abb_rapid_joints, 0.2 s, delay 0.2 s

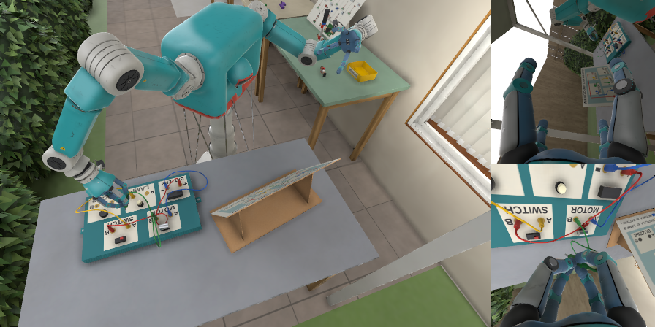R joints -24 138 -93 110 63 62 27, 39 -659 187, 45 3 -89, 89 6 45, 2, tips 0 -2 120, 13 0 121, 0 13 121, -6 0 123. L joints 55 24 -2 88 118 -88 22, 454 89 431, -28 -96 -7, -86 28 -42, 126, tips 0 73 123, 73 0 123, 0 -73 123, -73 0 123. Torso joints 440. Base. Camera 526 -816 880, -25 54 -80, 89 45 3
T_ROB_R: MoveAbsJ [-24.1,137.6,-93.1,110.3,62.8,62.1,26.8], vmax, fine, tool0;
T_ROB_R: g_MoveTo 1.6;
T_ROB_R: Set_thumb [0.0,-1.9,120.2];
T_ROB_R: Set_index [12.6,0.0,120.9];
T_ROB_R: Set_middle [0.0,13.1,121.1];
T_ROB_R: Set_ring [-6.0,0.0,122.6];
T_ROB_L: MoveAbsJ [55.0,24.5,-2.5,87.6,117.6,-88.1,22.2], vmax, fine, tool0;
T_ROB_L: g_MoveTo 126.1;
T_ROB_L: Set_thumb [0.0,72.7,123.1];
T_ROB_L: Set_index [72.8,0.0,123.1];
T_ROB_L: Set_middle [0.0,-72.8,123.1];
T_ROB_L: Set_ring [-72.8,0.0,123.1];
Set_torso [439.6];
Set_base [0.0,0.0,0.0];

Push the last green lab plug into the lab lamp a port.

T_ROB_R: MoveAbsJ [-23.0,133.2,-108.5,125.4,73.9,76.0,35.9], vmax, fine, tool0;
T_ROB_R: g_MoveTo 0.0;
T_ROB_R: Set_thumb [0.0,11.1,111.2];
T_ROB_R: Set_index [-7.4,0.0,107.9];
T_ROB_R: Set_middle [0.0,-7.9,107.1];
T_ROB_R: Set_ring [19.0,0.0,103.6];
